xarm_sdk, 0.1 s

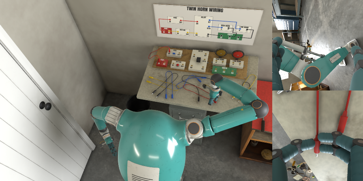R 403 -299 873, -2 0 -100, 95 -32 -2, 5, tips 0 -13 129, 12 9 130, -12 10 131. L 24 370 455, -68 -63 -38, 24 29 -93, 126, tips 0 75 145, 12 -74 147, -12 -74 147. Base. Camera -509 -291 2340, 50 29 -82, 29 -94 -16
right.set_servo_cartesian([402.9, -298.7, 873.3, -178.8, 0.4, 71.5])
right.set_gripper_position(34)
right.move_thumb(0.0, -12.9, 129.4)
right.move_index(11.5, 8.6, 130.3)
right.move_middle(-11.5, 9.9, 130.6)
left.set_servo_cartesian([23.6, 369.9, 455.1, -112.1, -2.4, 133.8])
left.set_gripper_position(850)
left.move_thumb(0.0, 75.1, 145.4)
left.move_index(11.5, -74.1, 146.5)
left.move_middle(-11.5, -74.1, 146.5)
base.move(0.0, 0.0, 0.0)

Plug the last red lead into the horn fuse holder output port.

right.set_servo_cartesian([399.6, -321.6, 871.9, -178.7, 0.7, 71.5])
right.set_gripper_position(15)
right.move_thumb(0.0, -11.4, 128.4)
right.move_index(11.5, 7.6, 130.3)
right.move_middle(-11.5, 8.5, 130.1)
left.set_servo_cartesian([23.7, 370.0, 455.0, -112.1, -2.5, 133.8])
base.move(-0.1, 0.0, 0.0)
